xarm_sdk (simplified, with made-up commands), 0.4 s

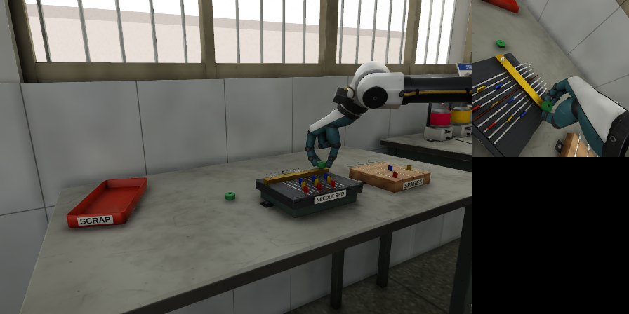R 406 -444 76, 0 -1 -100, 95 -31 0, 18, tips 16 30 124, 24 64 125, 6 62 125, -10 40 60, -21 40 55. Base. Camera 247 289 267, 48 -85 -23, -87 -48 -4
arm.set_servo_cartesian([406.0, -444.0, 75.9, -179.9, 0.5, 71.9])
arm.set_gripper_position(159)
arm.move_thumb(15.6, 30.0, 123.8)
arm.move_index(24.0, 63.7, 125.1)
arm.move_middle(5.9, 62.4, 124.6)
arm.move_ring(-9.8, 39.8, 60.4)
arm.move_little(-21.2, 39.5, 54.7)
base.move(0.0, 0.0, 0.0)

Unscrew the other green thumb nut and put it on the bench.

arm.set_servo_cartesian([405.8, -443.7, 76.2, -179.9, -0.2, 110.0])
arm.set_gripper_position(26)
arm.move_thumb(16.7, 49.4, 116.9)
arm.move_index(21.7, 52.8, 121.2)
arm.move_middle(6.0, 53.3, 120.5)
arm.move_ring(-9.7, 41.5, 56.7)
arm.move_little(-21.4, 40.8, 51.3)
base.move(0.0, 0.1, 0.0)
